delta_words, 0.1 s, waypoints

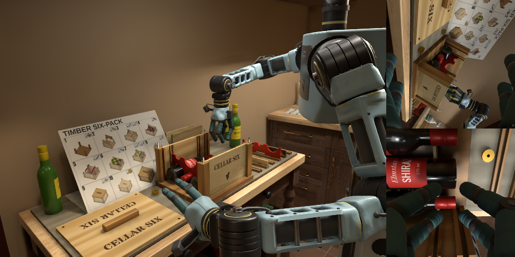R 106 357 1110, 2 100 4, 69 -4 73, 18, tips 18 -17 131, 19 17 131, -19 17 131, -19 -17 131. L -25 362 582, -41 32 86, -48 -87 9, 112, tips 19 66 131, 19 -66 131, -19 -66 131, -19 66 131. Base. Camera 533, -1 27 96, 100 3 0

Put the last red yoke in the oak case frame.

R right 68 down 12 away 63 tipaway 2 tipright 2 close 1t500500499i500501500m500501500r500500500 L right 0 tipaway 0 B500499500
